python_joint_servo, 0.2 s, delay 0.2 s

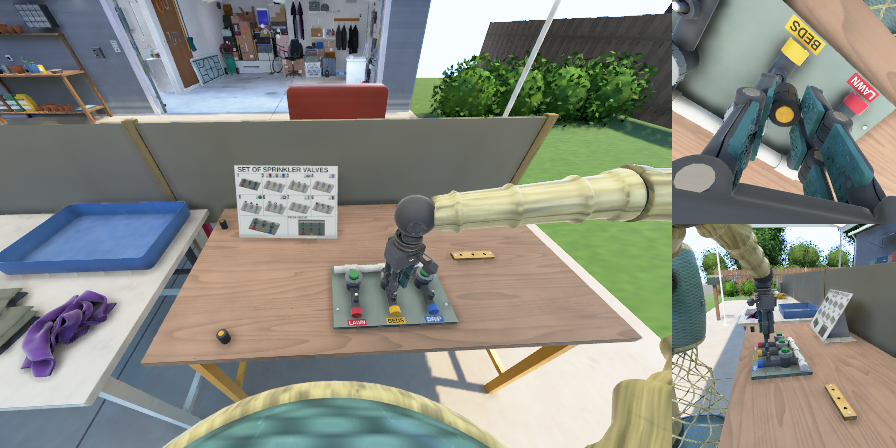R joints 118 53 60 137 -83 -73 -125, 505 -169 138, 1 1 -100, -40 92 0, 24. Torso joints 608. Base. Head 0 41. Camera 135 -1 665, 76 -1 -65, -1 -100 0
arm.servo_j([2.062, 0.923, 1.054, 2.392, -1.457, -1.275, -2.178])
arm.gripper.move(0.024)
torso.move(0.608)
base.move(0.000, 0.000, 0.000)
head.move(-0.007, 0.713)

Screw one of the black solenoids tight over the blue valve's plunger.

arm.servo_j([2.117, 1.159, 0.997, 2.411, -1.486, -1.367, -2.572])
arm.gripper.move(0.018)
torso.move(0.607)
